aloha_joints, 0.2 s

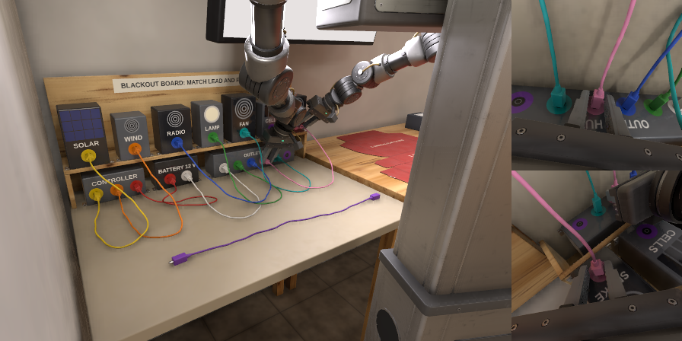R joints 61 6 -96 45 -17 4 110, 696 20 154, 43 62 -66, -35 79 50, 25. L joints 39 -2 -48 38 -1 -66 65, 634 158 40, 31 31 -90, -40 90 18, 25. Torso joints 916. Base. Camera -432 357 437, 92 -14 -38, -14 -99 2
[0.675, -0.030, -0.833, 0.668, -0.025, -1.157, 1.129, 0.23, 1.067, 0.108, -1.675, 0.779, -0.304, 0.075, 1.918, 0.23, 0.916, 0.000, 0.000, 0.000]

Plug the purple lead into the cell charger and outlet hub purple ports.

[0.662, -0.004, -0.852, 0.749, -0.069, -1.208, 1.184, 0.23, 1.069, 0.153, -1.669, 0.866, -0.306, 0.033, 1.924, 0.23, 0.916, 0.000, 0.000, 0.000]
